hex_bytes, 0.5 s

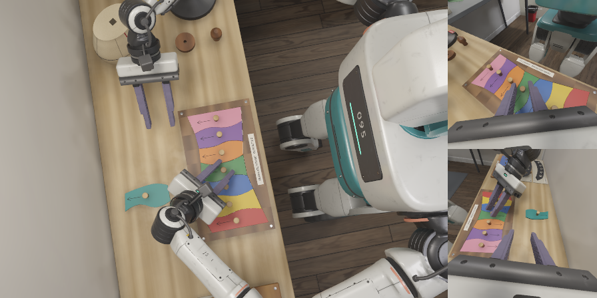R -163 915 209, 7 73 -67, -99 0 -10, 46. L -9 998 98, 43 74 52, 77 0 -64, 32. Base. Camera 1039, -1 99 15, 100 1 0

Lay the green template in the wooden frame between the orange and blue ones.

800800800800800800A37B609F253F800800800A42800800800
